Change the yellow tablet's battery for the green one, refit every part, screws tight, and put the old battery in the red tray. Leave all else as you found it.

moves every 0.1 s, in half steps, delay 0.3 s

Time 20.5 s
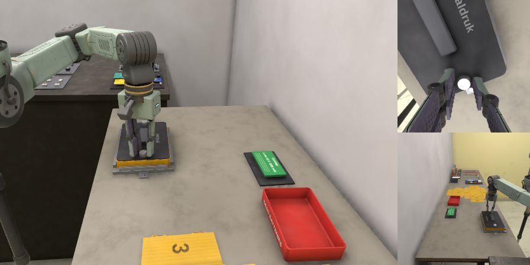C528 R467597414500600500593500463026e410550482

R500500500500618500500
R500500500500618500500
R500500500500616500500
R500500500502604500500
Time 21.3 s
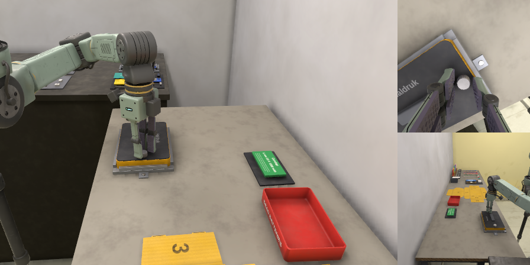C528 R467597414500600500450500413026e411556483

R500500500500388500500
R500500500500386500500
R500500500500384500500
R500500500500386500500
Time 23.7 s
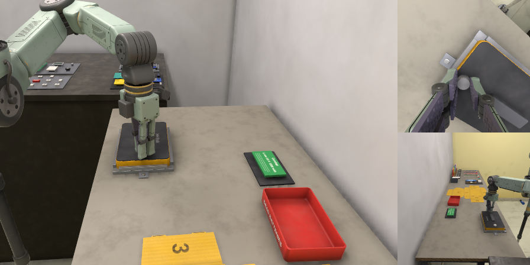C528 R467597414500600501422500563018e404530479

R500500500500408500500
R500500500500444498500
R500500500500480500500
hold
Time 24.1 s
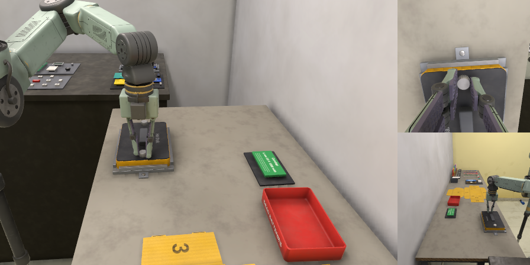C528 R467597414500600500401500484018e404528478

hold
R502500500500540500510e506522509
R502500500500580500508
R500500500500604500500
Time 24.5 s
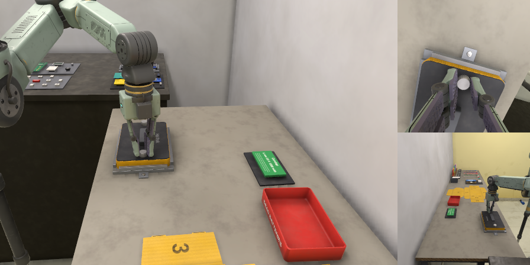C528 R467597414500600500409500459018e403524477

R500500500502612500500
R500500500500616500500e512552514
R500500500500618500500
R500500500500616500500
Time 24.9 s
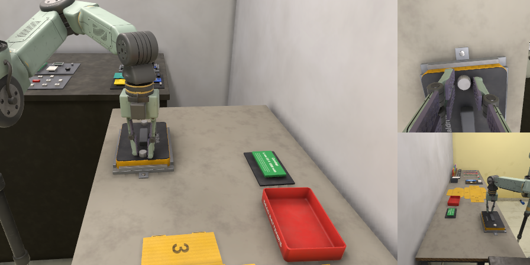C528 R467597414500600500400500506026e405530479

R498500500500616500500
R500500500500614500500
R500500500500616500500e515542504
R500500500502618500500
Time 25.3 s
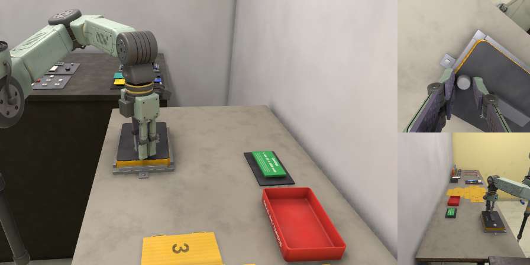C528 R467597414500600500441500581026e407541481

R500502500502616500500e502506502
R500502500500616500500
R500500500500616500500e496494501
R500500500500618500500e498490498
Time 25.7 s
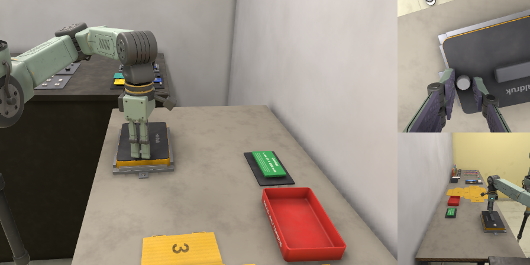C528 R467597414500600500522500598026e410550482

R500498500500618500500
R500500500500618500500e498500500
R500500500500618500500
R500500500500616500500e502498498
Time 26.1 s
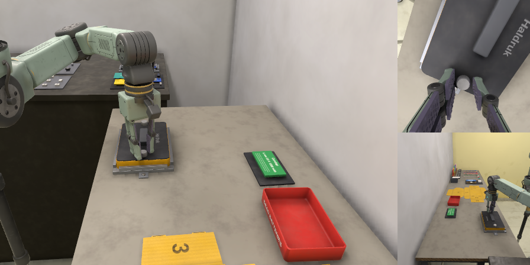C528 R467597414500600500589499546026e409548482

R500500500500614500500e500494498
R500500500502618500500
R500500500500616500500e500494498
R500500500500616500500e498492498
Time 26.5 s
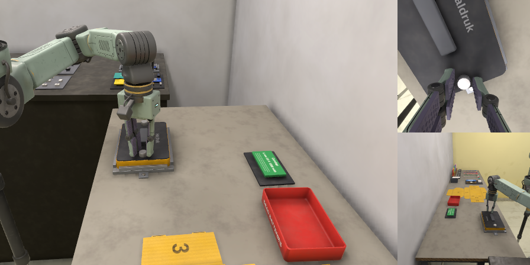C528 R467597414500600500593500462026e409550482

R500500500500616500500e502504500
R500500498500618500500e502494498
R500500500502614500500
R498500502502606500500
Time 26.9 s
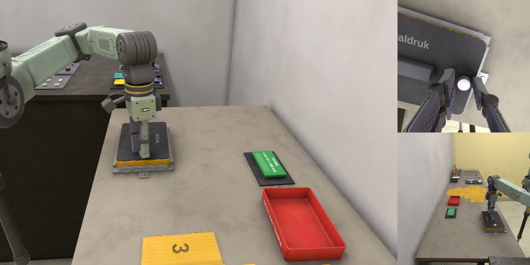C528 R467597414500600500531500405026e409549482

R500500500500586500489
R502500500500518500500
R500500500500446500500
R500500500500404500500
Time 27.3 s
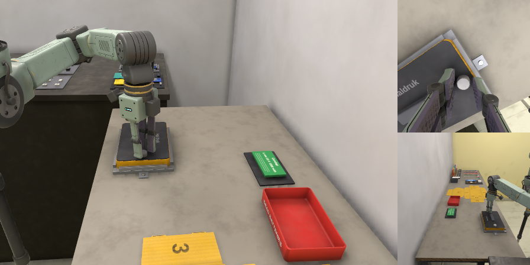C528 R467597414500600500450500413026e410551483

R500500500500388500500e488456498
R500500500500382500496
R498500500500384500500
R498500500500386500500
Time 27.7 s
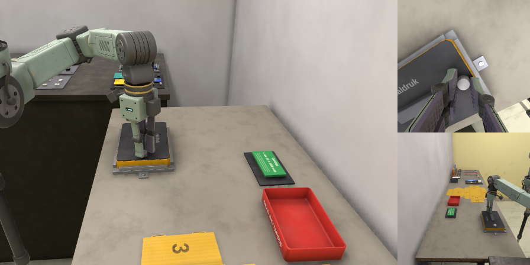C528 R467597414500600500470500404018e410550482

R498500500500382500500
R500500500498382500500e486450488
R500500500498382500500
R500500500500382500500
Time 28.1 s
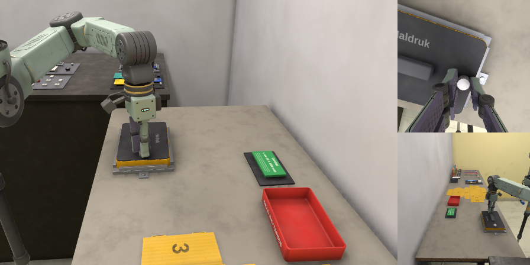C528 R467597414501600500553500415018e407540481

R500500500500382500500e499486494
R500500500500382500500e500498500
R500500500500384500500e502506502
R500500500500382500500e500498500
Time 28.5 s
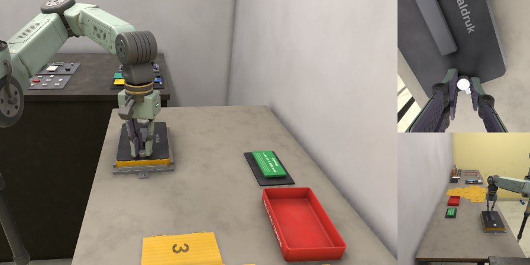C528 R467597414500600500599500486018e404529479

R500500498500384500500e501506504
R500500498500384500500e500496500
R500500500500384500500e500504502
R502500500500382498500e498498498
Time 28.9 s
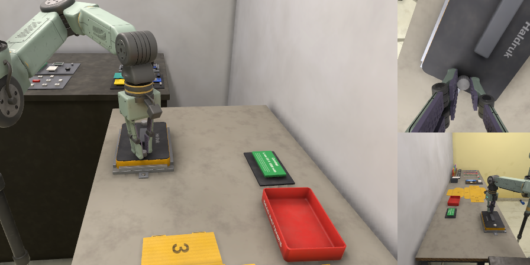C528 R467597414500600500574500567018e404530479

R502500500500382498500e500504500
R502500500500382500500e498496500
R502500500500382500500e501504504
R502500500500382498500e498496498
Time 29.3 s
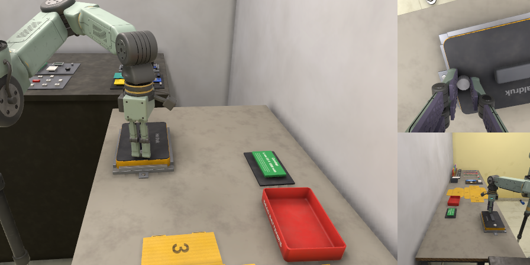C528 R467597414500600500498500600018e404530479

R500500500500384498500e498502500
R500500500500382500500e498496498
R500500500500386500500e500504502
R500500500500390500500e498494498
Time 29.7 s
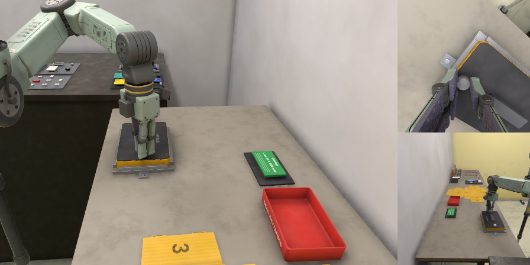C528 R467597414500600500422500563018e404530479

R500500500500406500500
R500500500500444500500
hold
hold
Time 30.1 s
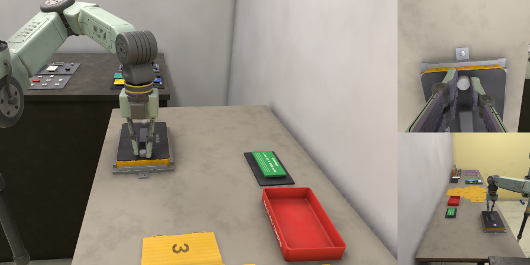C528 R467597414500600500401500483018e404529479

hold
R500500500500536500510
R500500500500572500508
R500500500500596500500e512546514
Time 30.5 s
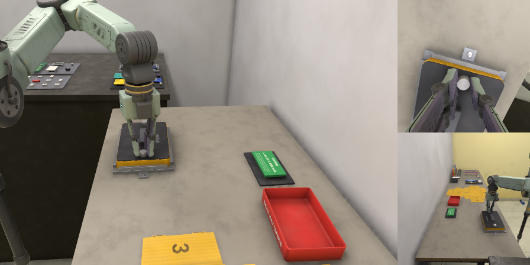C528 R467597414500600500408500460018e404526477

R500500500500602500500
R500500500500606500500
R500500500500608500500
R500500500500608500500
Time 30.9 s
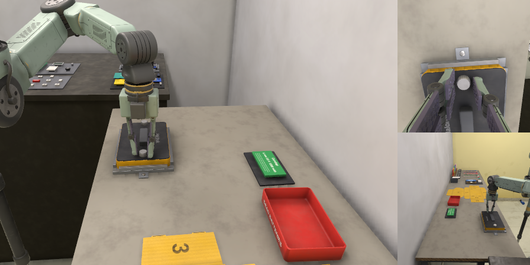C528 R467597414500600500400500504026e405532479

R500502500500608500500e513542506
R500502500502610500500
R500500500500606500500
R500500500500606500500
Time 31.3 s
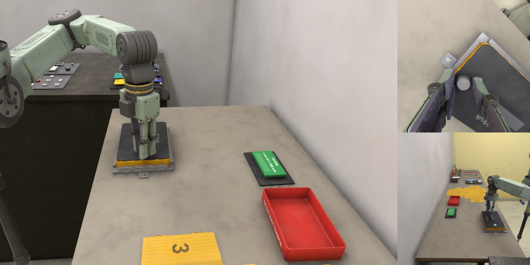C528 R467597414500600500432500573026e407541481

R500500500500606500500e502510502
R500500500500602500500e500500500
R500500500500578500489
R500500500500516500500
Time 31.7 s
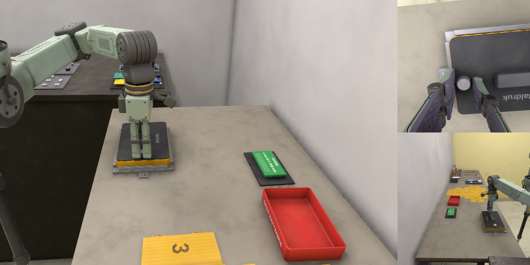C528 R467597414500600500505500600026e409549482

R500500500500450500500
R500500500500410500500
R500500500500396500500
R500500500500392500500
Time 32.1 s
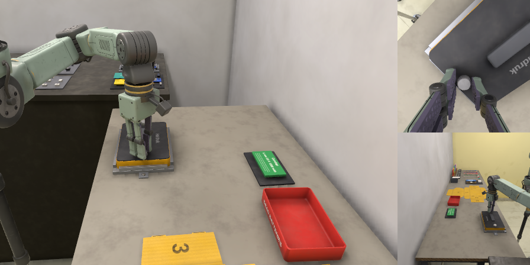C528 R467597414500600500552500586020e410549482

R500500500500392500496
R500500500500392500500
R500500500500392500500e489460492
R500500498500392500500
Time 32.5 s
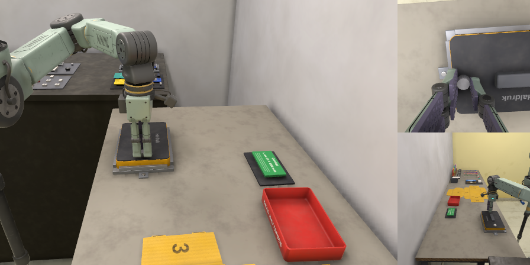C528 R467597414500600500483500598018e407541482

R500500498500392500500
R500500500500390500500e497488496
R502500500500392500500e500500500
R502498500500400500500
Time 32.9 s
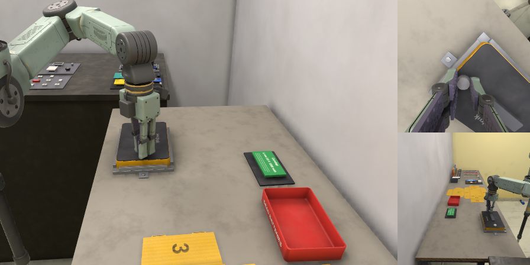C528 R467597414500600500417500556018e405532479

R502496500500416500500
R502496500500450500500
R500498500500482500500
hold
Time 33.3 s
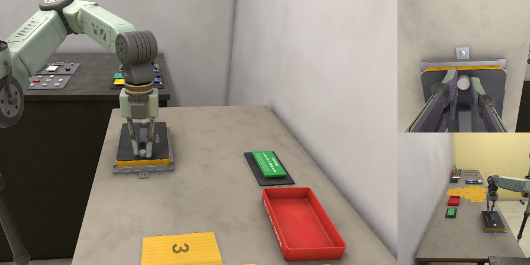C528 R467597414500600500402500481018e404528478

hold
R500502500500500500510
hold
R500502500
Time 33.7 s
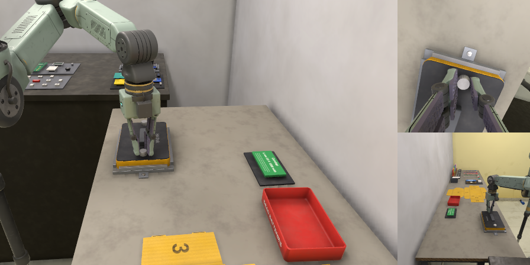C528 R467597414500600500409500459018e403524477

hold
hold
hold
hold
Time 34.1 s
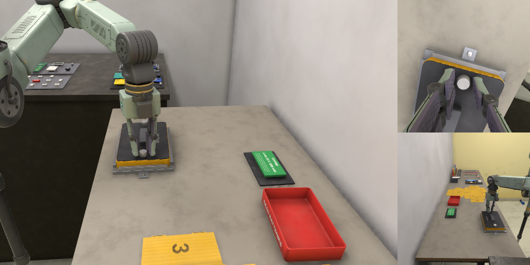C528 R467597414500600500409500459028e403524477

hold
R500496500500514500500
R500490500500530500500e501516508
R500482500500556500500e504526512
R501476504500578500500e502532514
R498478514500594500500e496540515
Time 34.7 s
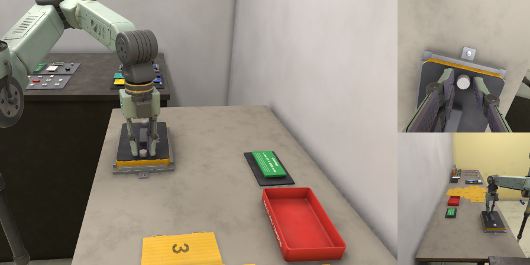C528 R467596414500600500406500466028e403525477

R496484525500604500500e488548516
R495488531500606500500e486552516
R495492533500604500500e488554514
R495494533502606500500
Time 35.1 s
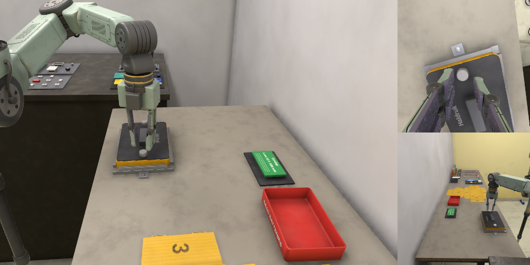C528 R467592416500600500403500526028e403532480

R495496533502606500500e477518506
R496498535500608500500e468504503
R496498535500606500500e467492499
R495498533502606500500e469490499
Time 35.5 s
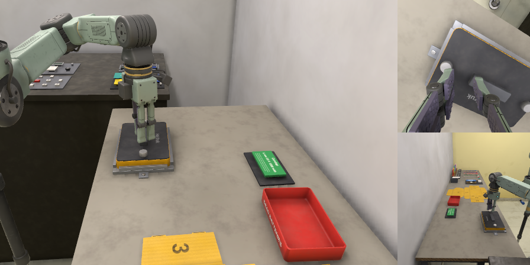C528 R466590423500600500450500586028e400543483

R495498533502606500500e472498501
R496498535500608500500e470502501
R496500535500608500500e473500498
R495500533502606500500e473490496
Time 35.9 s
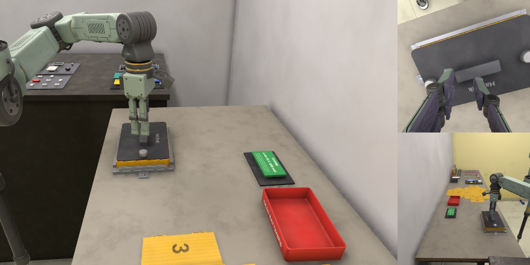C528 R465590430500600500525500597028e393542483

R495500533502606500500e476504500
R495500533500606500500e475498498
R495502533500606500500e479502497
R495502533502606500500e477492496
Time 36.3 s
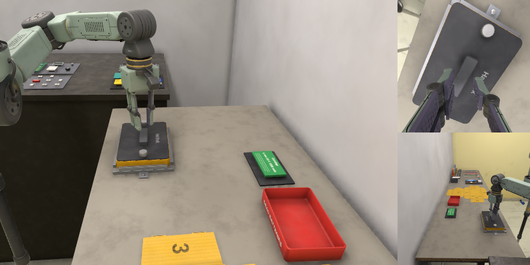C528 R464589438500600500587499549028e387542483

R495502533502604500500e482506499
R494504535500606502500e482504499
R496506535500608502500e482506499
R495506533500606500500e484508499
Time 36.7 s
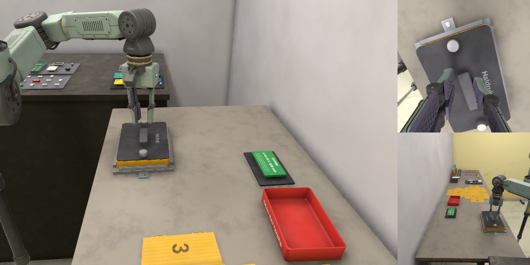C528 R463590445501600500596499473028e382542483

R495506531500608500500e481500497
R497510529502602500500e486510500
R496512525502590500500e490528504
R497514517500570500500e494526503
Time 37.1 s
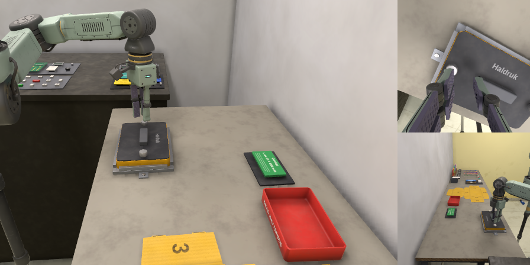C528 R462591453500600499548500412028e378544482

R499512506500548500500
R500508502502528500500
R500504500500514500500
R500502500
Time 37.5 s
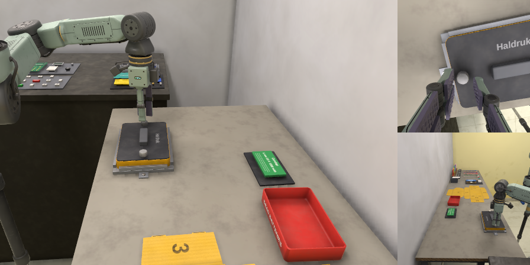C528 R461594457500600500490500400028e376548483

R500500500500502500500
hold
hold
hold
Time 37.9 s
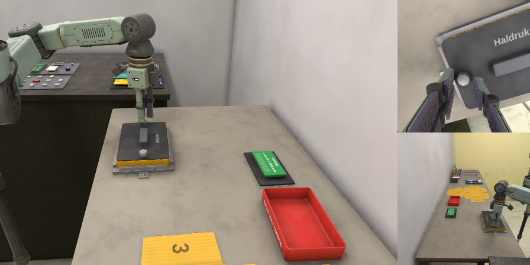C528 R461594457500600500481500402028e376550483

R500506500
R500512500
R500514502
R500512502
R500510500
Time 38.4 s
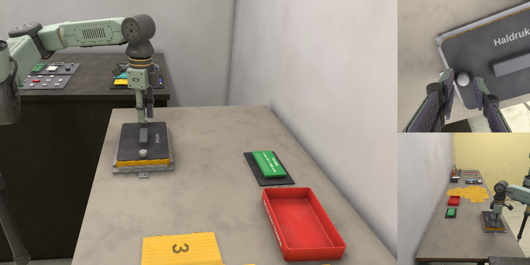C528 R461595457500600500480500402028e376550483

hold
R500502500
hold
hold
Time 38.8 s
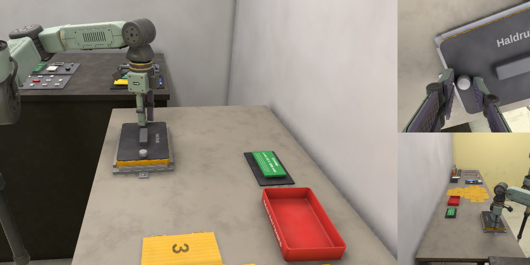C528 R461598458500600500480500402028e375551483

R500500500500500500481
hold
hold
hold
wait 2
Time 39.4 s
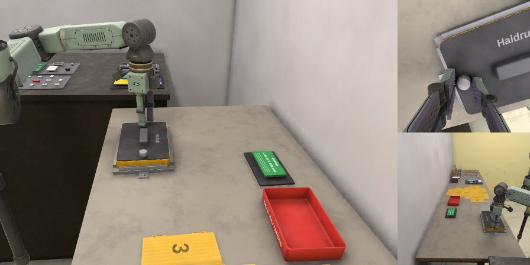C528 R461598458500600500480500402022e375552483

hold
hold
R500500500500480500500
R500500500500442500500
